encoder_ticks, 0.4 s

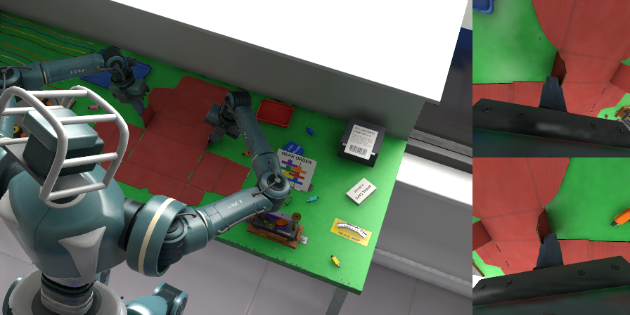R joints 75 36 -75 80 -88 80 -140, 540 -139 51, 0 34 -94, 1 -94 -34, 0. L joints 84 33 -91 79 -79 71 -138, 540 111 52, -1 -35 -94, 0 -94 35, 0. Torso joints 325. Base. Camera -507 -585 1511, 55 20 -81, 38 -93 3
2898,2457,1189,2954,1045,2958,460,0,3006,2428,1016,2945,1149,2860,482,0,325,0,0,2048

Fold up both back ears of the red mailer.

2881,2382,1169,2928,1012,2922,503,0,2985,2345,999,2905,1127,2823,521,0,325,0,0,2048
